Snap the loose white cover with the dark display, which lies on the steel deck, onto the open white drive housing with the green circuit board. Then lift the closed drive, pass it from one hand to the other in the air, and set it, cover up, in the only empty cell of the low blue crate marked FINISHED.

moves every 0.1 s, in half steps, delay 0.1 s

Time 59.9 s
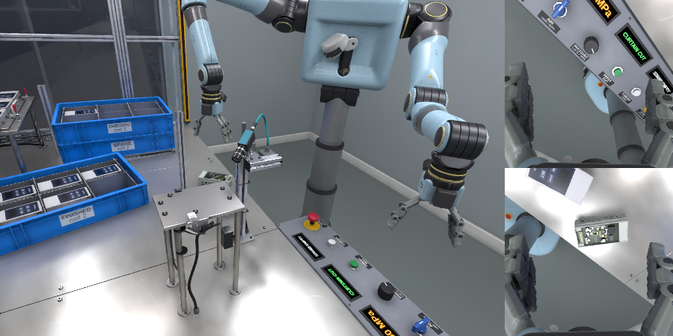C528 R469605500500600500405500531104e452478534 L601606376500600501405500531104e626552451

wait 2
R497498501500502500500
R491498501497506501500
R484498503497512503500
R479500505495516502500
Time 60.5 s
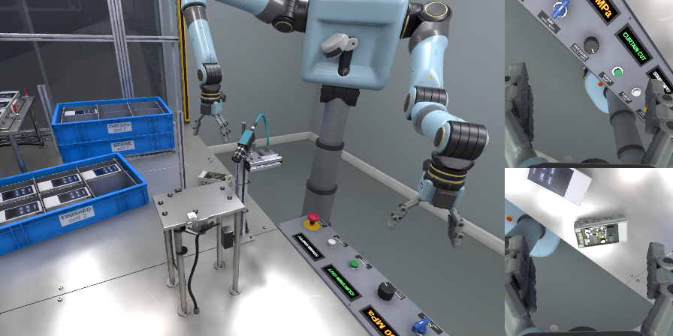C528 R468605500500600499405500532104e452478536 L601606376500600501405500531104e625551451

R474500505495520502500
R470500506492526503500
R467502509492530503500
R464506510490534503500
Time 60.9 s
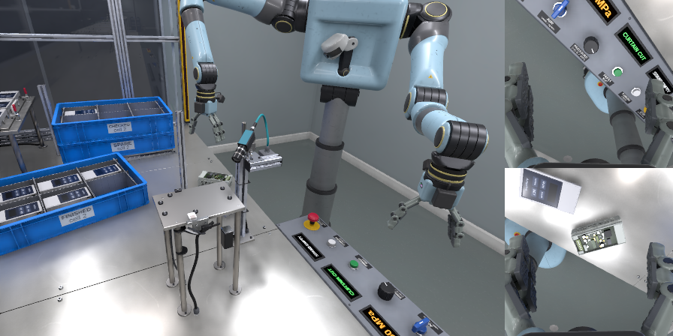C528 R462605501498600495412501548104e449482545 L601606376500600501405500531104e625551451

R465508513490538503500
R466512515490542503500
R468516516490544503500
R472522517489546500500
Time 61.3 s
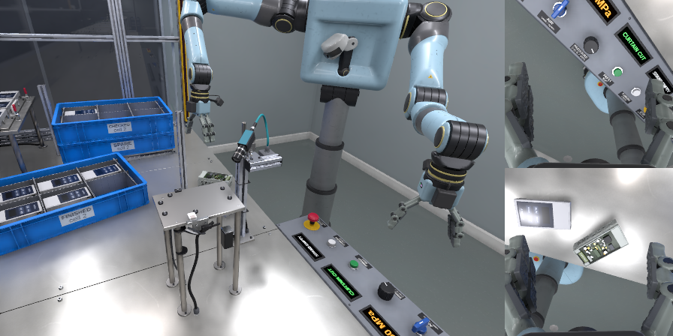C528 R455607503494599489429504571104e447492562 L601606376500600501405500531104e625551451

R478528517487550499500e520596593
R487534517488552498500e529606586
R496538516491554496500e537608572
R507544509491554495500
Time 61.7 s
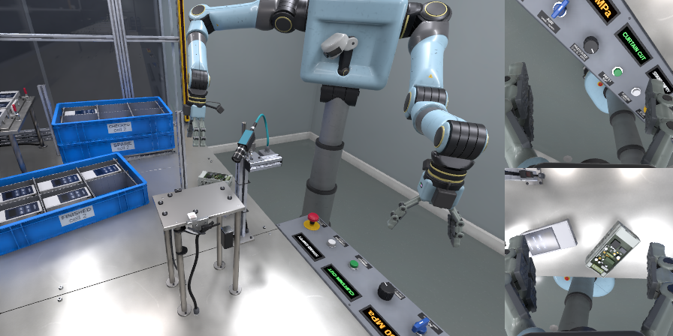C528 R451613506491598484459511590104e451510579 L601606376500600501405500531104e625551451

R516548504492554493500
R526550499491554490500
R536550494492552488500
R547552488494550487500
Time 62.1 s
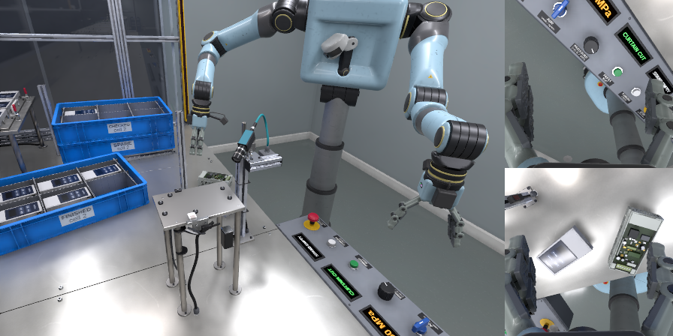C528 R454623507491598482498518598104e462534590 L601606376500600501405500531104e626551451

R556550481497548486500
R563546475497546484500
R567540470498542482500
R570536467498540482500
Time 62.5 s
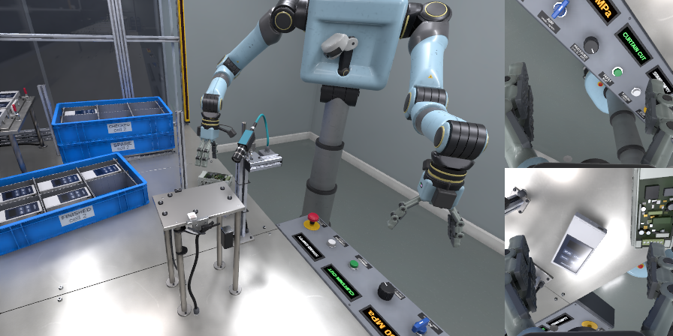C528 R466633502496598482533518593104e478556590 L601606376500600501405500531104e625551451

R572530463500536483500
R572524463499532485500
R567518463501526485500
R562512466501522485500
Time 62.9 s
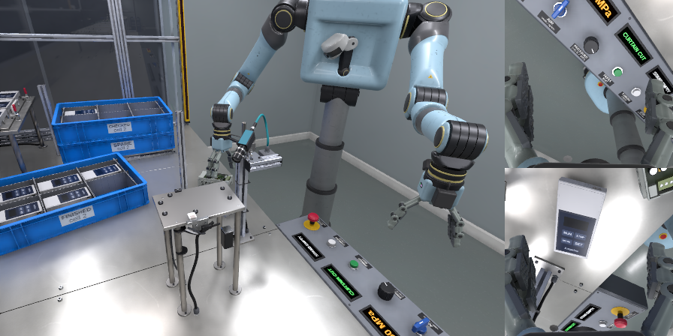C528 R480639495503598482557513581104e493571583 L601606376500600501405500531104e625551451

R555508467501520487500
R546506475502516490500
R538504480501512492500
R526502486500508494500
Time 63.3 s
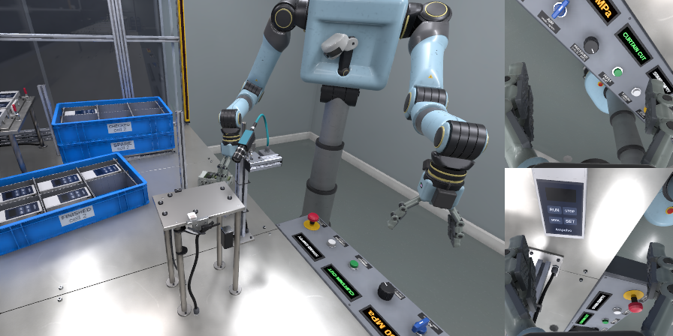C528 R491641489509598483568507573104e504579576 L601606376500600501405500531104e625551451

R516500491
R506500496501502498500
hold
hold
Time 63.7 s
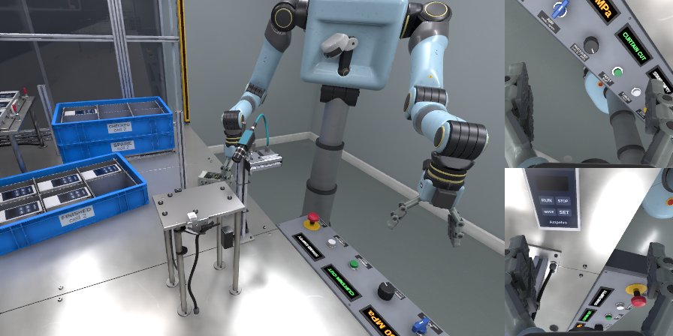C528 R494641487511598483570505571104e508580574 L601606376500600501405500531104e625551451

R499498502
R499500502
R494506500
R484518496500502500500
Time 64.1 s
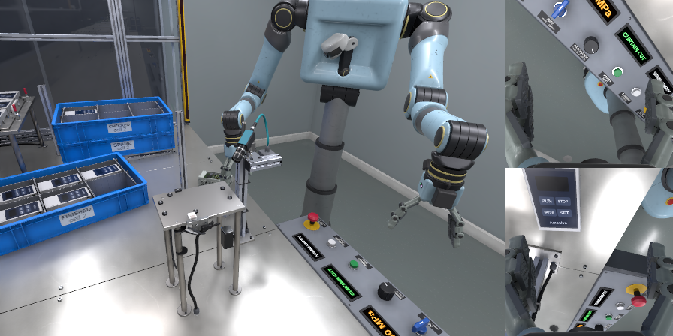C528 R494642487511598483570504571104e508580574 L601606376500600501405500531104e625551451

R467534490503504499500
R456550487505506498500
R449558483505506498500
R452562486504506500500
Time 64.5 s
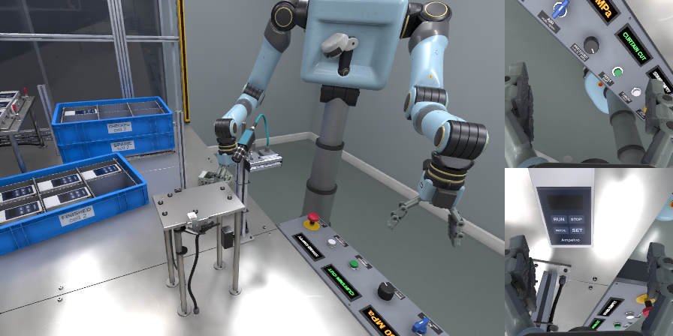C528 R487650485512598485573502569104e505581569 L601606376500600501405500531104e625551451

R463562490504504501500
R479558494 L501498503
R492548499
R499538502
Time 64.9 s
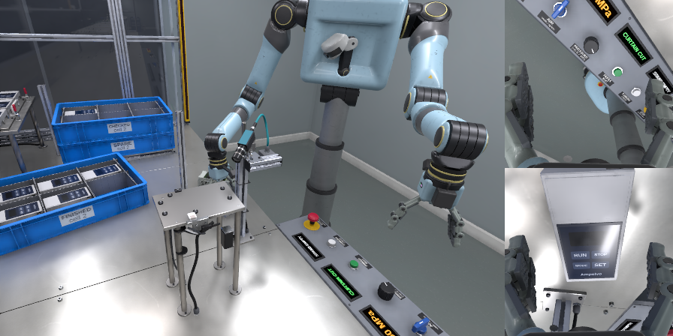C528 R480663483512598487574499567104e504581560 L601606376500600500405500531104e625552451

R499524502
R500512500
R500504500
hold
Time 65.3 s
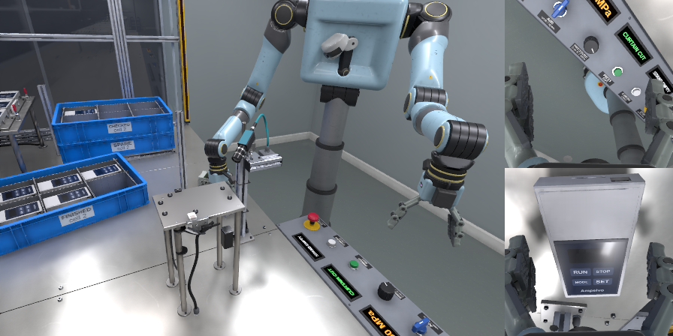C528 R480667483512598487574500567104e505582557 L601606376500600501405500531104e626552451

hold
hold
R500500500500500500460
R500500500500500500460
R500500500500500500460
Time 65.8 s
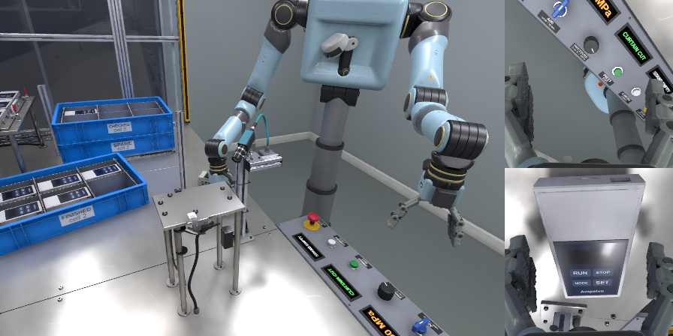C528 R480667483511599487574500567100e505582557 L601606376500600501405500531104e626552451

R502498501500500500460
R502498501500500500460
R500498500500500500460
R500500500500500500490
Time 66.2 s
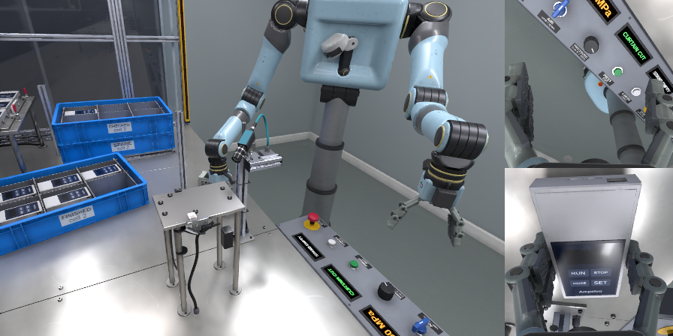C528 R480667483511599487574500567069e505582557 L601606376500600501405500531104e626552451

R500500500500500500490
R500500500500500500490
hold
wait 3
R501490503
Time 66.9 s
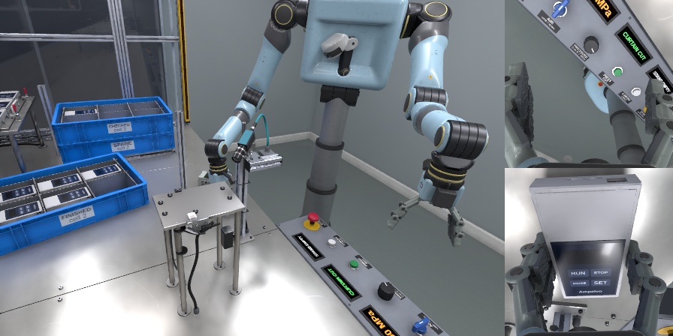C528 R480667482511598487574500567068e505582557 L601606376500600501405500531104e626552451

R501480503
R500458500
R499440504501498498500
R496434511501492498500
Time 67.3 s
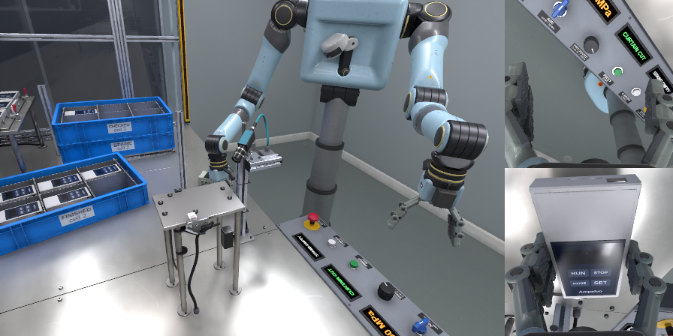C528 R480661483511599487574501567068e504581559 L601606376500600501405500531104e626552451

R493446523501484498500
R489468534501474498500
R485486546500466500500
R483496551500464500500
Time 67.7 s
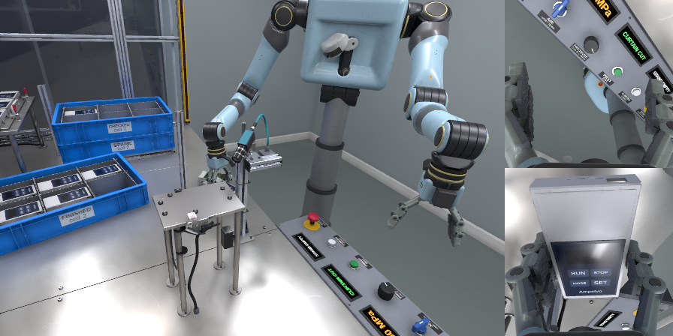C528 R478652488513599489564500577068e499579566 L601606376500600501405500531104e626552451

R483498551502462501500
R483500551503462499500
R483500551503462499500
R484500547500466500500
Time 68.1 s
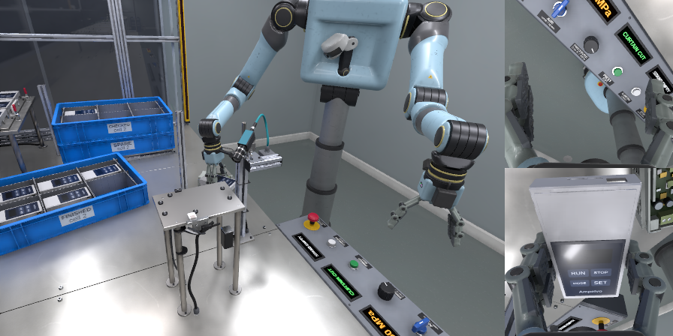C528 R475652499516599494541499591068e494575573 L601606376500600501405500531104e626552451

R486500544500470500500
R490500533500478500500
R492498521502486501500
R496498509502492501500
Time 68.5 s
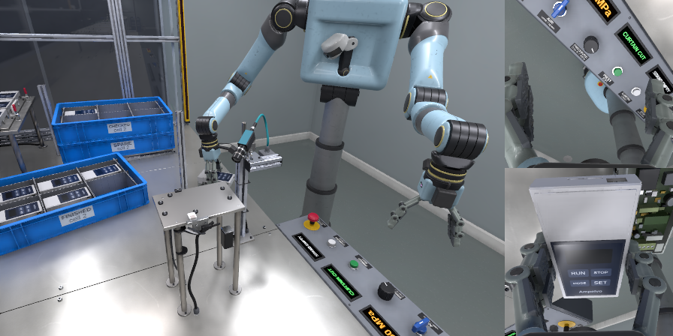C528 R472652506516599497523499597068e490571579 L601606376500600501405500531104e626552451

hold
hold
hold
R498500510
R498500523
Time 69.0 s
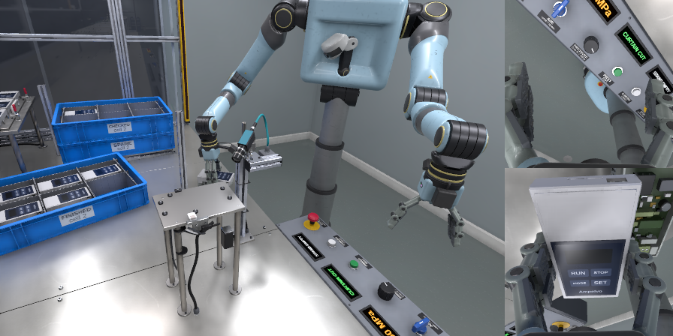C528 R471652507516599498520499598068e489571579 L601606376500600501405500531104e626552451

R494500545
R490500560
R488504566498502499500
R491508558
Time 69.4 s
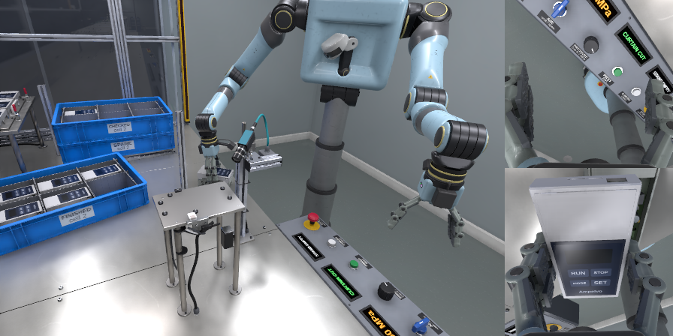C528 R470653517516599498520499598068e487566586 L601606376500600501405500531104e625552451

R494516538
R499522521
R499522508
R501522503
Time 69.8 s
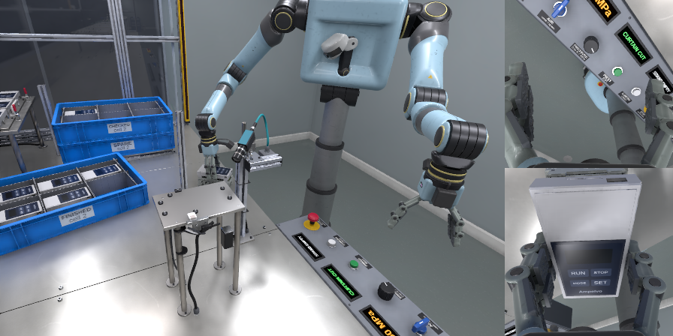C528 R469656524517599497521499598068e485562591 L601606376500600501405500531104e626552451

R500520500
R500516500
R499514502
R499514502 L498500499
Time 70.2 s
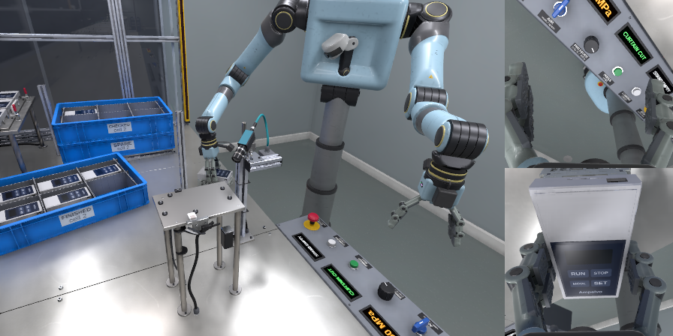C528 R469659524517599496521500598068e487564590 L601606376500600501405500531104e625552451

hold
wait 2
R497504503
R497494503
R497484501
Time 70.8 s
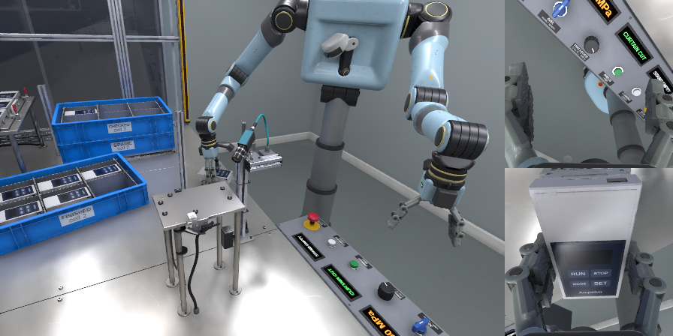C528 R469659524517599496521500598068e487564590 L601606376500600501405500531104e626552451

R500476500
R503480499
R502490501
hold
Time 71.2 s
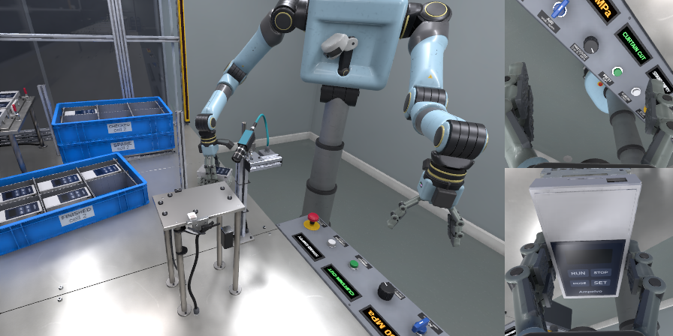C528 R469656524516599497521499598068e485562591 L601606376500600501405500531104e625552451

R500496500
hold
R502500501
R502504501
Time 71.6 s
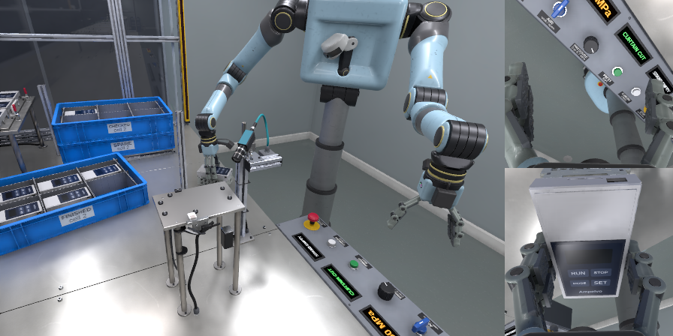C528 R469656524517599497521499598068e485562591 L601606376500600501405500531104e625552451

R500510500
R500514500
R500512500
R500508500
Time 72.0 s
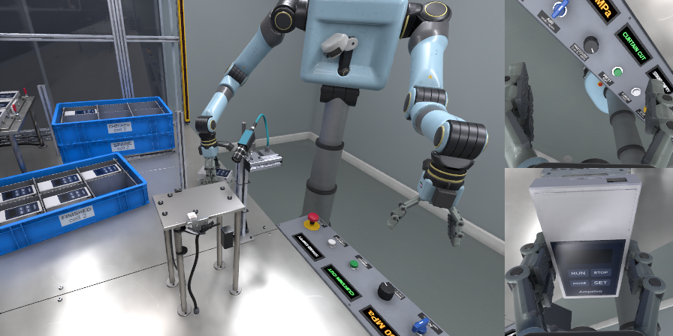C528 R469659524517599497521499598068e486563590 L601606376500600501405500531104e625552451

hold
hold
hold
R499506502502500501531
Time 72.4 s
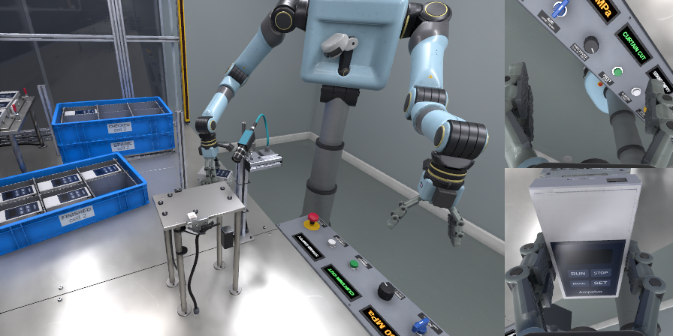C528 R469659524517599497521500598068e487564590 L601606376500600501405500531104e625552451

hold
R502502501
R502498501500500500500
hold
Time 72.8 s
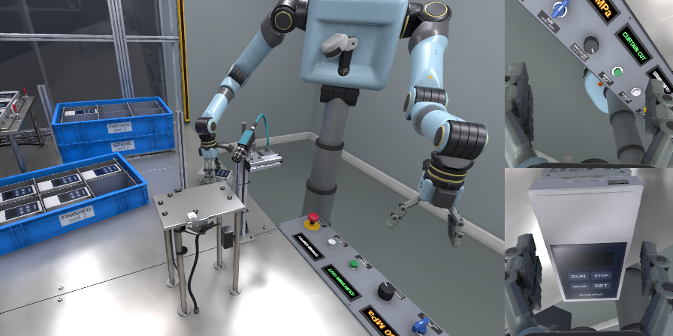C528 R468660524516599497521499598095e487565590 L601606376500600501405500531104e625552451

hold
R500492500 L499498502500502500500
R500480500 L497498501499506502500
R498458499499500497500 L494496504499514504500
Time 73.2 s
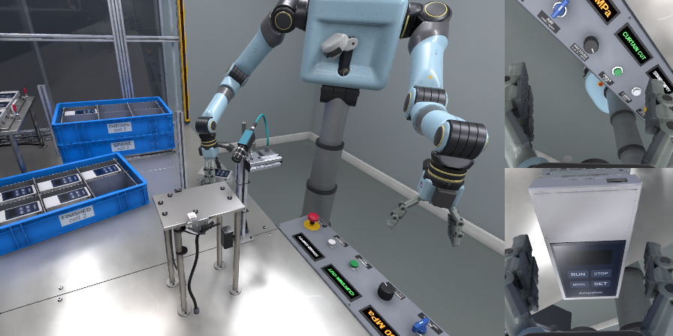C528 R469659524516599497521499598100e487564590 L600606376500600501405500532104e625552451

R498434499498500495500 L489494507500524506500
R496416499496500488500 L484492509499532508500
R494412498496500477500 L481492510498536510500
R491412496495500468500 L481492512500538511500
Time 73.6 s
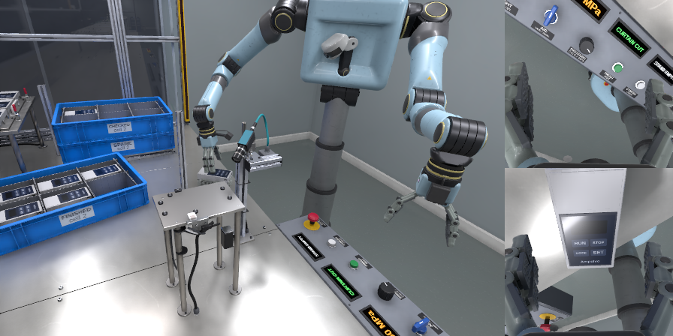C528 R468645524522598495521500598100e478554594 L598605377495600500413496549104e626553452

R489414496493500463500 L481492512500538511500
R489416496491500460500 L481490510498538510500
R489416496490500460500 L483492511498538510500
R487414495490502460500 L481492512500538511500
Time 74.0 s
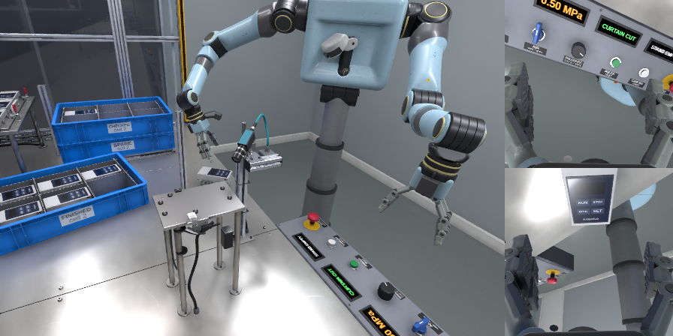C528 R466628523546589491520499598100e463534592 L594603380488599502430490571104e626554453

R486414497491502460500 L481490512500536511500
R487414495492500459500 L481490510498536510500
R489414496490500458500 L483490511498538510500
R488412498490500460500 L482492513500538511500
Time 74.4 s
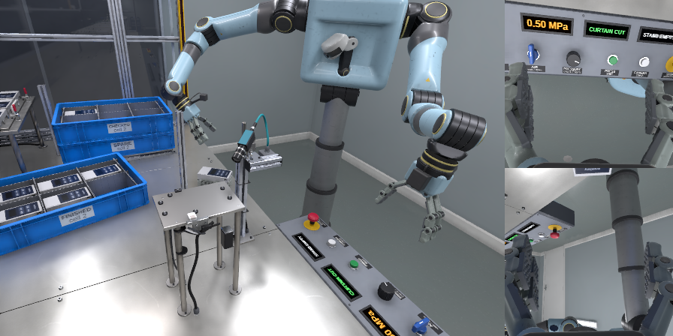C528 R464610523568572486521499598100e455521586 L590601382481598505452486587104e625554453

R488412498490500460500 L482490513500538511500
R488416498491500460500 L483490511498538510500
R490422498491500462500 L481490510498538510500
R494436500492500469500 L481490512500536511500
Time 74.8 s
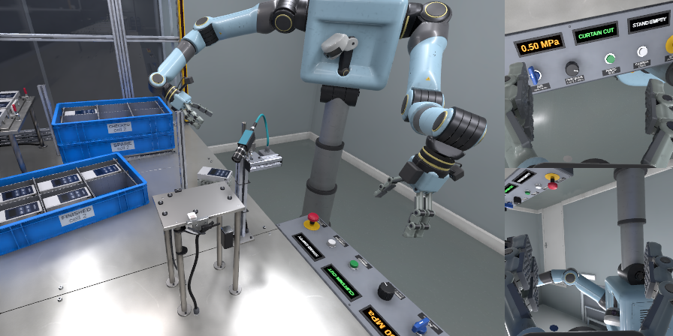C528 R461595522583553483521500598100e454520584 L586600384477597510476484596104e625554453

R496454500495500479500 L482490513500536511500
R498474499497500486500 L482490513498538510500
R500488500 L482490513498538510500
L482490513500538511500
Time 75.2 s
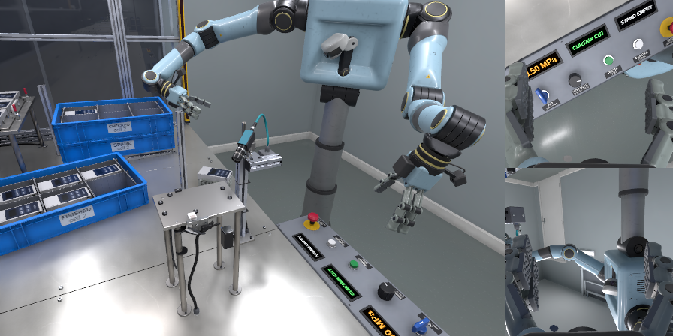C528 R460585522591538481521500598100e455523583 L582597386473595517507485599104e624551452

L482490513500538511500
L482490513498538510500
L482490513498538510500
L482490513500538511500
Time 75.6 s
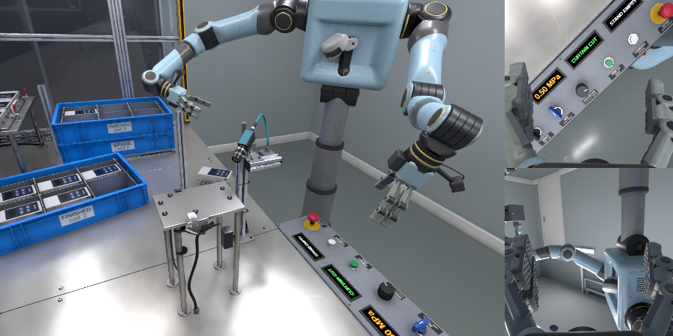C528 R460585522591537481521500598100e455524583 L578596389471593524535487593104e622548450

L483490511500536511500
L483492511498536510500
L485490511498538510500
L484490513498538510500
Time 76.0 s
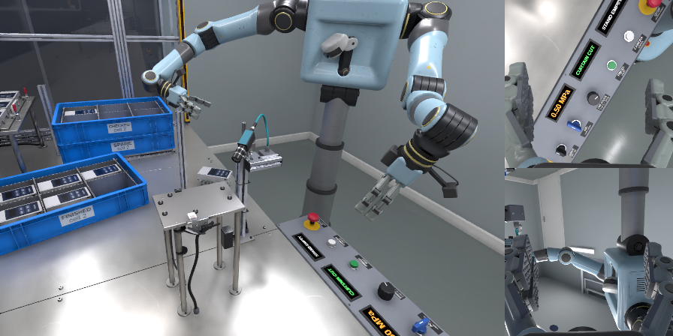C528 R460585522591537481521500598100e455524583 L574594391472591531559491580104e619544448

L482490513498538510500
L482492513498536510500
L486490510498534510500
L490492509499528508500
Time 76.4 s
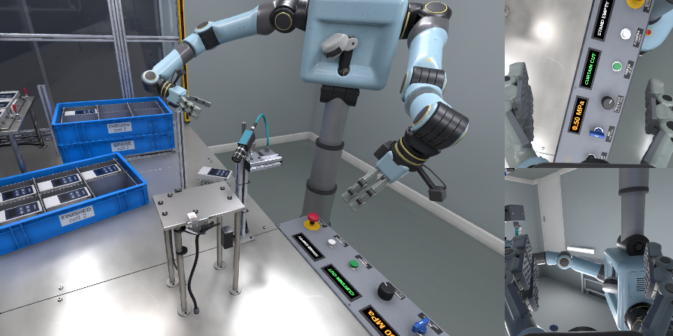C528 R460585522591537481521500598100e455524583 L571592394474589538579497561104e616538446

L493494506500518504500
L495496502499510502500
L497498501
hold
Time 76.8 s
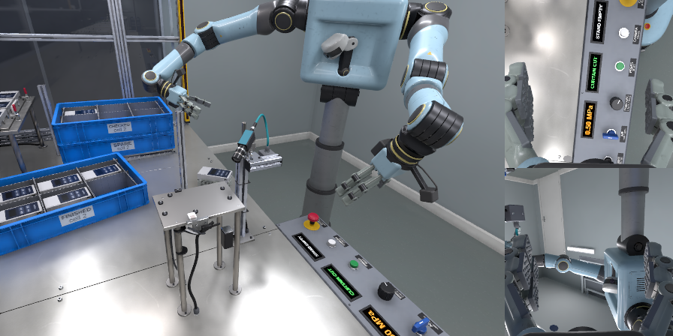C528 R460585522591537481521500598100e455524583 L569591395476588540586500551104e614533444

hold
hold
R502504501 L502504501
R502512501e500512500 L502514501e501514498
R502524501e498522499 L502524501e501526498
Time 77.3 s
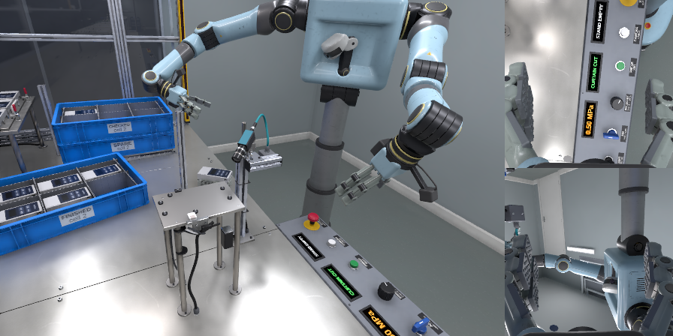C528 R460585522591537481521500598100e455525583 L569591395476588540586500551104e614533444

R500534500e498532499 L500534500e500538500
R500542500e500544500 L500540500e501540498
R500550500e504558500 L500550500e501538498
R500550500e504556500 L500550500e501538498
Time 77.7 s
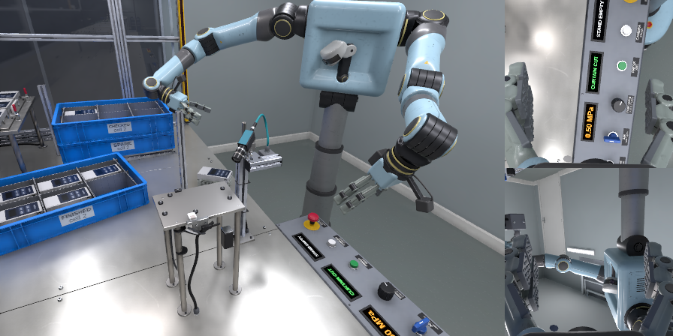C528 R460592522591537481521500598100e455532583 L569598395476588540586500551104e614540444

R500546500e503550499 L500546500e501542498
R500542500e500542500 L500542500e500546500
R502542501e500542500 L502542501e500546500
R502540501e498538499 L501540503e500544500
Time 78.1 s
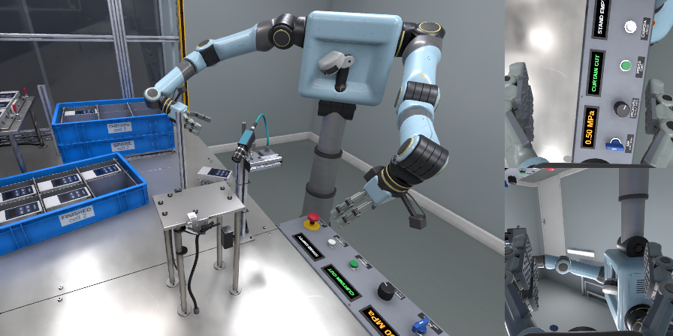C528 R460602522591537481521500598100e456543583 L569608395476588540586500551104e614548444

R500538500e498538499 L502538501e500542500
R500538500e498536499 L500538500e500542500
R499538502e498536499 L500538500e500544500
R501538503e498536499 L500538500e500544500
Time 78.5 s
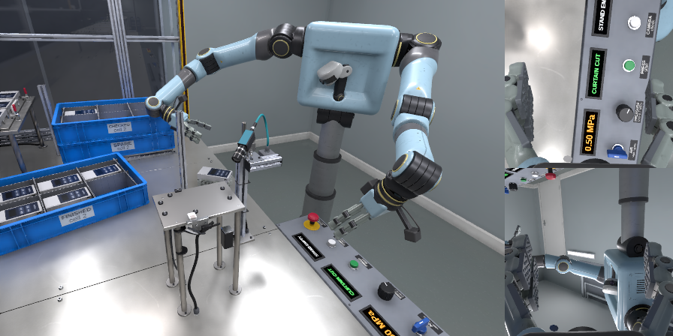C528 R460611522591537481521500598100e456551583 L569617395476588540586500551104e614557444

R500538500e498536499 L501540503e500544500
R500540500e498538499 L501540503e500544500
R500538500e498536499 L500538500e500544500
R502542501e498538499 L500540500e501544498
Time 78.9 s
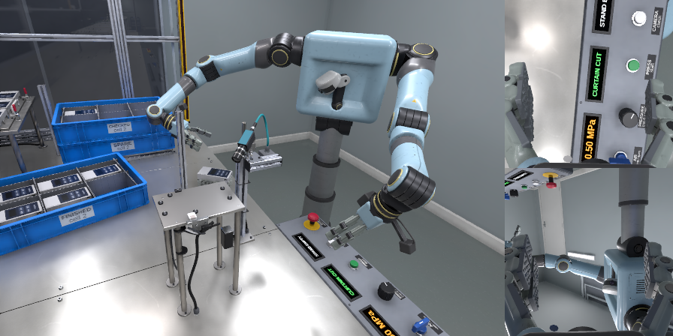C528 R460619522591537481521500598100e456558583 L569625395476588540586500551104e614567444

R502540501e498536499 L500540500e501546498
R500540500e498538499 L502542501e500546500
R500536500e496534499 L502538501e500546500
R500538500e498534499 L502540501e500544500
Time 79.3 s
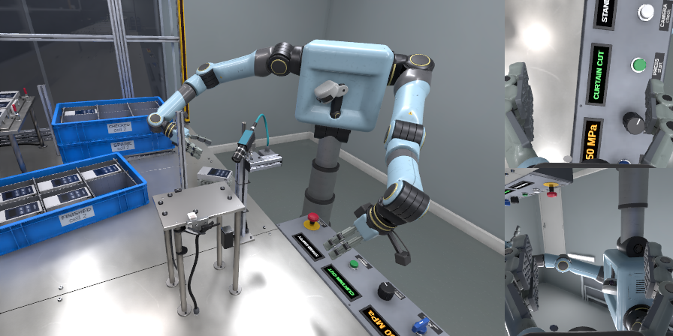C528 R460627522591537481521500598100e455566583 L569634395476588540586500551104e614576444

R502538501e496534499 L500538500e500544500
R500540500e497536497 L500538500e500546500
R500540500e497536497 L499540502e500550500
R500540500e497532497 L501540503e500550500
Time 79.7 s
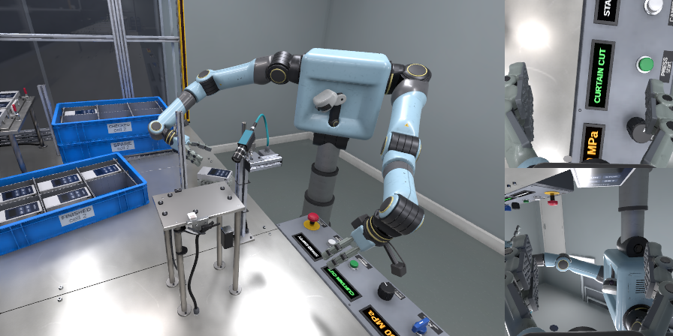C528 R460636522591537481521500598100e455574582 L569642395476588540586500551104e614585444

R502538501e495528496 L500538500e500548500
R500532500e491518495 L500532500e500548500
R500524500e488504491 L500524500e500546500
R500514500e491498495 L502512501e500528500
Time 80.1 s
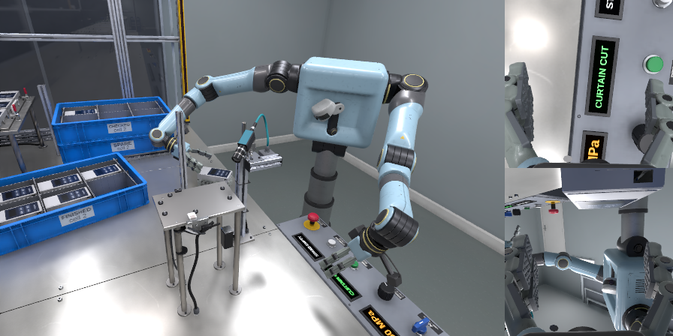C528 R460643522591537481521500598100e454579582 L569650395476588540586500551104e614596445

Re497498497
hold
hold
hold
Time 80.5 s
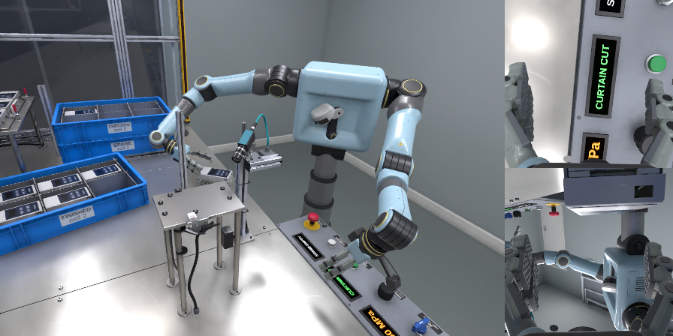C528 R460645522591537481521500598100e453579581 L569651395476588540586500551104e614600445

R502508507 L500500500
R504516517
R507532522
R506546524502500501500
